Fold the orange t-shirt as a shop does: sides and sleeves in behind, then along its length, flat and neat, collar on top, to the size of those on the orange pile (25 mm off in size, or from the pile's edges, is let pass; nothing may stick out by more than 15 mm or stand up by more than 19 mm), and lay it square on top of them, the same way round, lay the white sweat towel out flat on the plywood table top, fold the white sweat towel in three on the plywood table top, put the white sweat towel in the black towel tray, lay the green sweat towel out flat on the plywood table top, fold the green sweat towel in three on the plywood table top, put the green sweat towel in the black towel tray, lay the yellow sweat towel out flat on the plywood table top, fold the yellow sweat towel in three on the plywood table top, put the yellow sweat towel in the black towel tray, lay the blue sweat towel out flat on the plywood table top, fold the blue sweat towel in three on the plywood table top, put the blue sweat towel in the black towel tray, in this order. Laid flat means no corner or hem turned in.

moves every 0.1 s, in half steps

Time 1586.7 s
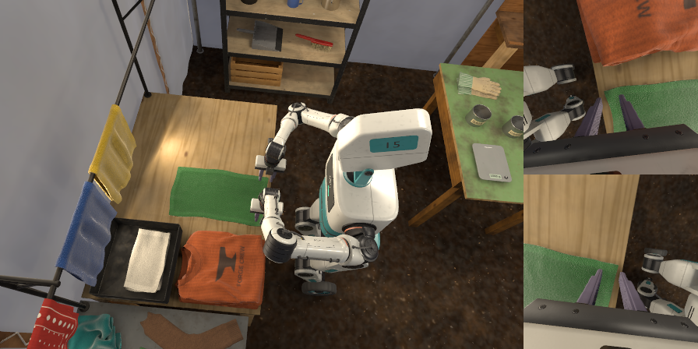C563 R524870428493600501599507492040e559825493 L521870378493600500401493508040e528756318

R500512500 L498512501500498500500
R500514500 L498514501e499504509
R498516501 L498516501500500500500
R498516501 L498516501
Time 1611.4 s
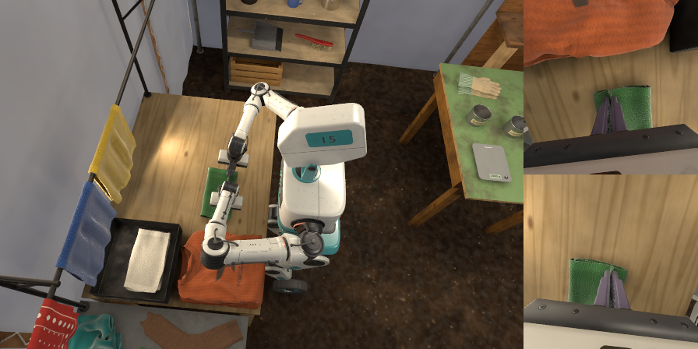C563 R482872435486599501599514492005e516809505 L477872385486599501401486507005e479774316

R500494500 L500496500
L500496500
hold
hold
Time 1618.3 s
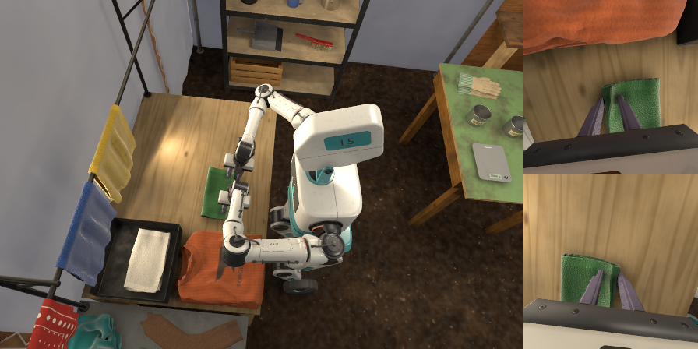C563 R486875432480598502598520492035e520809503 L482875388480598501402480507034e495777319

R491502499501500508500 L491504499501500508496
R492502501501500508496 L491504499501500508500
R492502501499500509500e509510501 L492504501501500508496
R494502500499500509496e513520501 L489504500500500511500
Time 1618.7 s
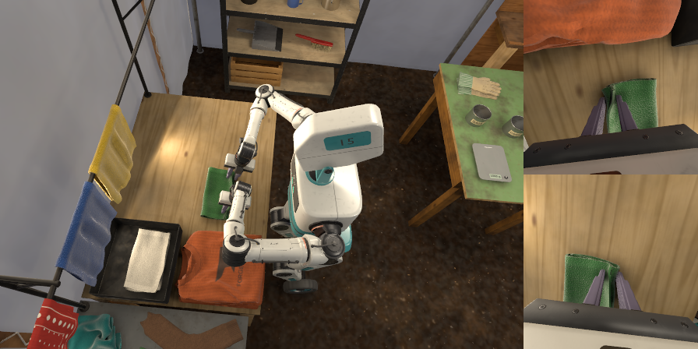C563 R484875432474597502596526492027e521810503 L481875388474597502404474507026e495777319

R494502500502500510500 L492504501500500511496
R494502500502500510496e512524497 L489504500500500511500
R494504500500500511500e519528499 L493504499503500512496
R494504502500500511496e519526499 L491504499501500513500
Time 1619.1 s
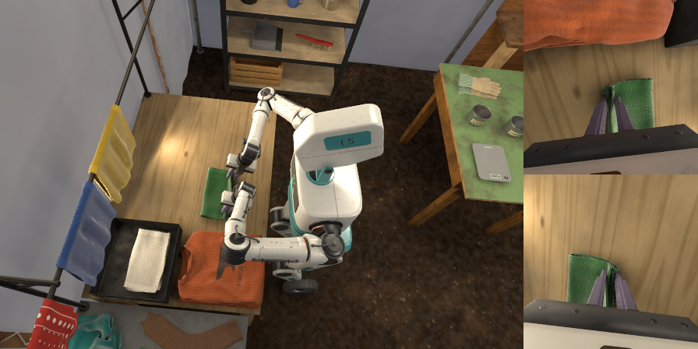C563 R483875432466594503594534493020e524815503 L480875388466594503406466507019e495776320

R494504500501500513500 L494504500500500511496
R496502501502500510496e513520499 L493504499500500511500
R494502502501500508500 L496504500502500510496
R496502501500500504496
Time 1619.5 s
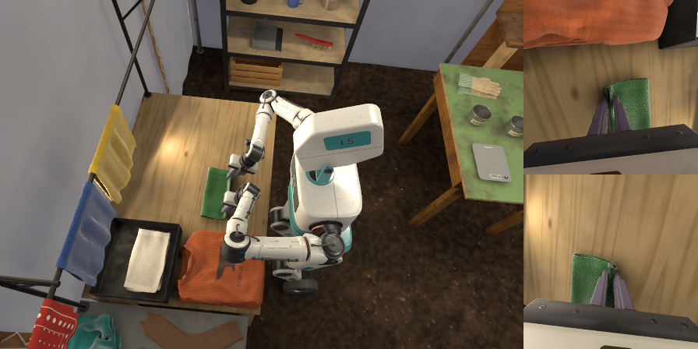C563 R482875432459591503591541493014e527819503 L479875388458591504409458507013e495776321

L499504498500500500497
R500504500500500500497
L500504500500500500497
R501502502502500499497
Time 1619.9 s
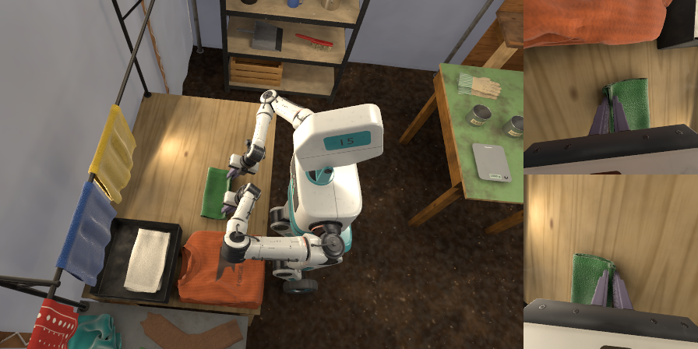C563 R482875432458591503590542493011e527819503 L478874388458590504410457507010e495776321

hold
hold
R496492501 L499496498499498498497
R494482502500502500500 L497486497497498499506
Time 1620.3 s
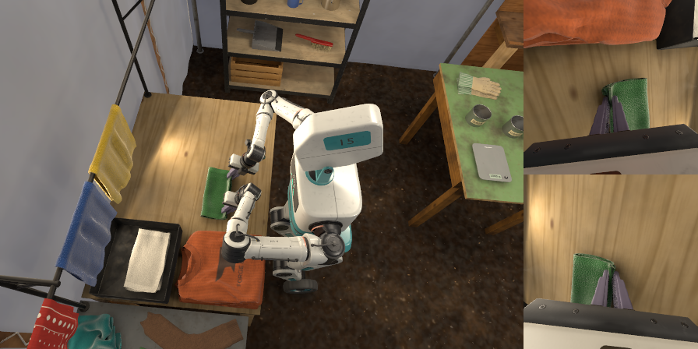C563 R482874432458591503590542493011e527819503 L478874388458590504410457507008e495776321

R493474503499502503500 L494476496498500501506
R490470502 L493470499
R488466503501500502500 L489466500499498503500
R487464501499498503500 L488466498499498503500
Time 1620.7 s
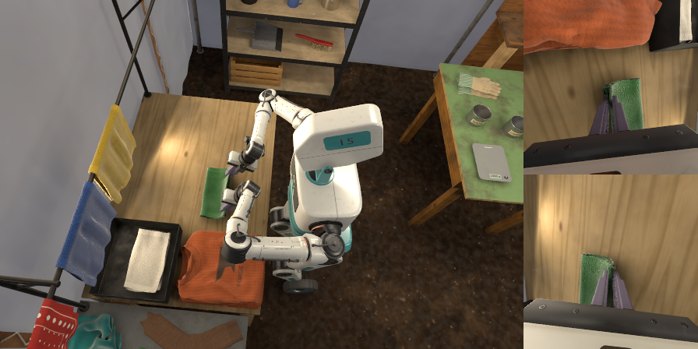C563 R480868432457590503590543492011e525817503 L477868388457590503410457507009e496772320

R486462502499498503500 L487462499500500504500
R486460502500500504500 L484460498
R483458500498500505500 L482458499500500504500e508470493
R481456501498498505500 L480456499e509468494
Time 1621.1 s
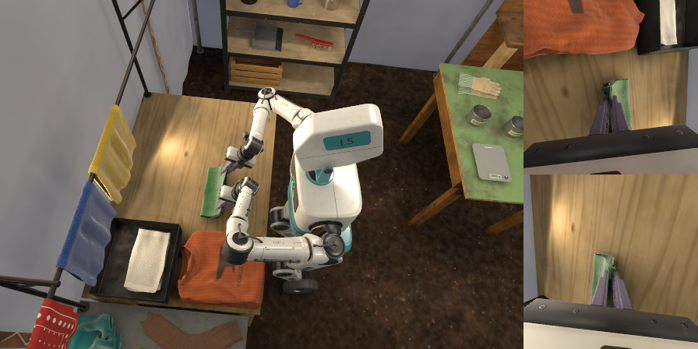C563 R477859432454589501589546492011e524814503 L474859388455589503411455507008e497767318

R480454504498498505500 L480456499500500504500
R479454502 L478454498500500504500
R478454500499500503500 L478452498500498504500
R478452500498498505500 L478452498500498504500
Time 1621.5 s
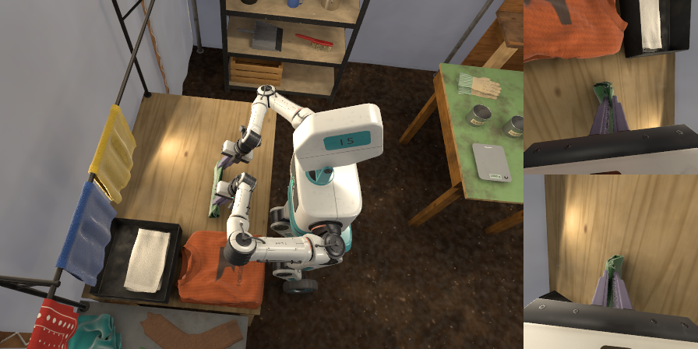C563 R472849432452588499587548493011e521810503 L469849388453588503412452507008e499761316

R478452500498498505500 L478452498500500506500
R478452500498498505500 L478452498500500506500
R480452497498498505500 L477452496500500504500
R481452497498500505500 L479454496500500504500
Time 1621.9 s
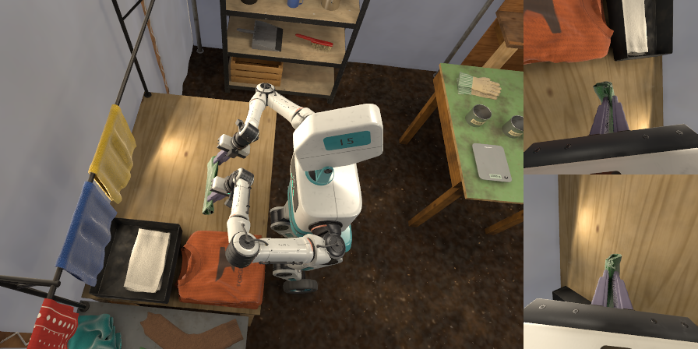C563 R468838432449586497586551493011e519807503 L464839388450586504414449507008e501757314

R481452495498500505500 L480454493500500504500e513474490
R482454492498498505500 L482454488500500504500
R483456490498498505500 L482456488500500504500
R482456488498498505500 L481458486500498506500
